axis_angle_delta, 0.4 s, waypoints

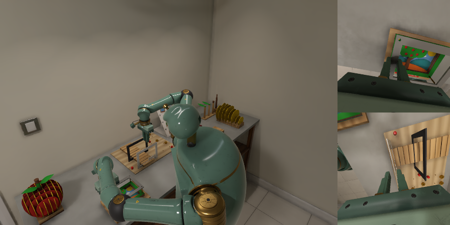R 279 -463 206, 0 0 -100, 61 -79 0, 18. L 487 -117 98, 0 0 -100, -80 -59 0, 17. Base. Camera 258 685 952, -10 -89 -44, -99 13 -2

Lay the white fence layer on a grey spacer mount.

right position: -0.1 -0.2 -1.6; rotation: -0.74 -0.67 -0.02 1.0
left position: 0.0 0.0 0.0; rotation: -0.63 -0.74 -0.25 0.1; gripper: 0.0
base: 0.0 0.0 0.0
